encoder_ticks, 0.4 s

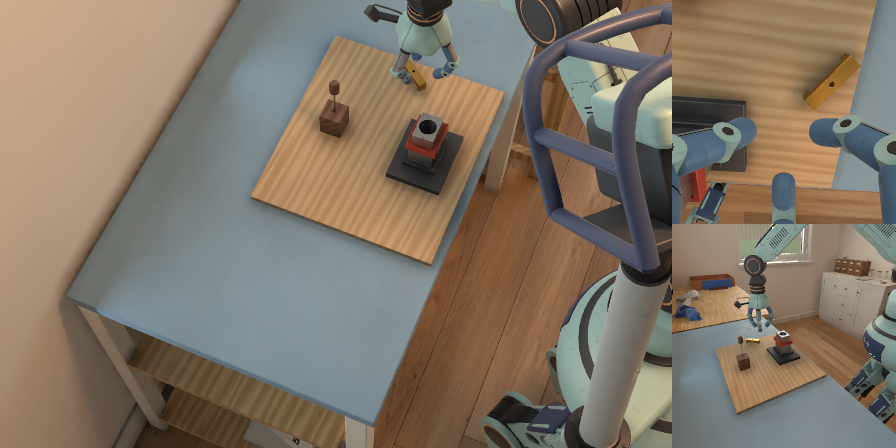R joints 9 40 86 1 47 82, 548 -87 899, -1 0 -100, -3 -100 0, 43, tips 0 -30 146, 25 14 146, -26 15 145. Torso joints 286. Base. Camera -162 729 2392, 35 -30 -89, -68 -74 -2
2147,2504,3027,2061,2584,2983,43,0,-30,146,25,14,146,-26,15,145,286,0,0,2048

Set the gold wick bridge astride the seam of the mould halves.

2179,2638,2869,2074,2611,3064,32,0,-24,147,20,12,146,-21,12,146,286,0,0,2048
